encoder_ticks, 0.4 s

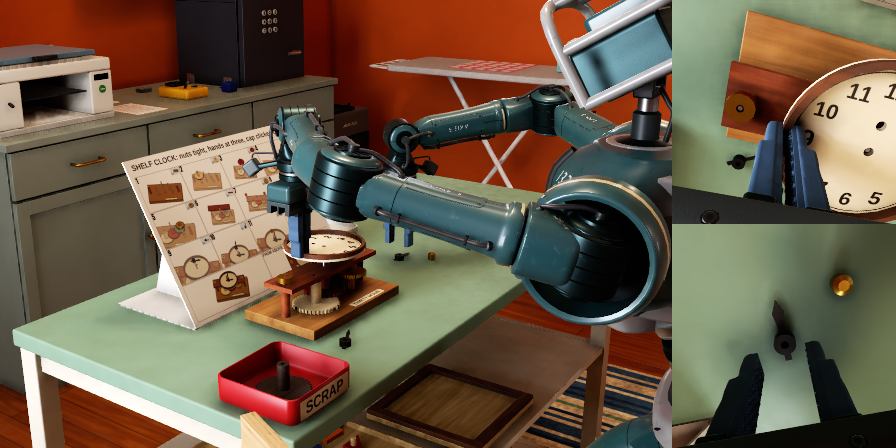R joints 105 48 -111 87 -79 81 -44, 516 -285 45, 0 0 -100, -99 16 0, 33. L joints 104 15 -96 68 103 -93 45, 544 66 127, 0 0 -100, -14 -99 0, 4. Torso joints 252. Base. Camera -140 1253 604, 44 -85 -30, -89 -46 0
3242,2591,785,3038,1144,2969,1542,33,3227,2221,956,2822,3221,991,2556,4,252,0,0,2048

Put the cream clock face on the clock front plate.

3242,2591,785,3038,1144,2969,1542,33,3222,2223,955,2824,3218,995,2556,0,252,0,0,2048
